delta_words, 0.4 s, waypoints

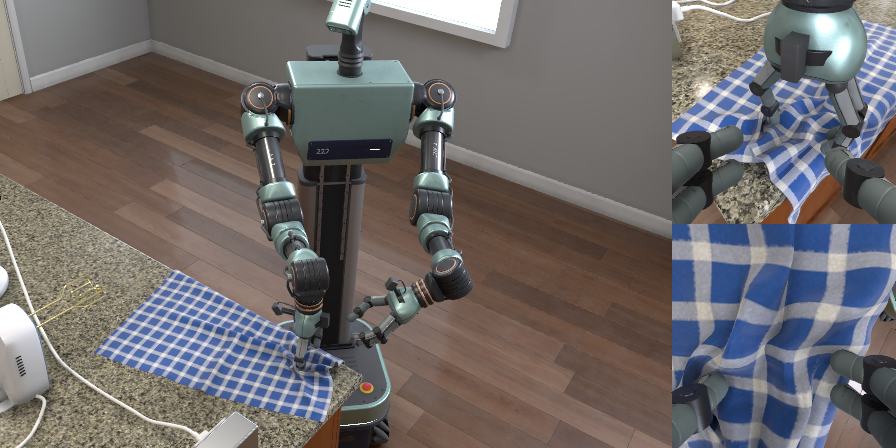R -3 1127 1126, 1 100 4, 26 -5 97, 63, tips 0 -43 145, 12 36 147, -12 37 147. L 104 1037 1121, -85 50 -17, -19 0 98, 50, tips 0 34 145, 12 -33 147, -12 -33 147. Camera 2061, 3 56 83, 100 -6 0

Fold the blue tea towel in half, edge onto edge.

R left 5 near 13 tipnear 1 cw 2 close 23t500514499i500490499m500490499 L right 0 open 1t500500500i500500500m500500500
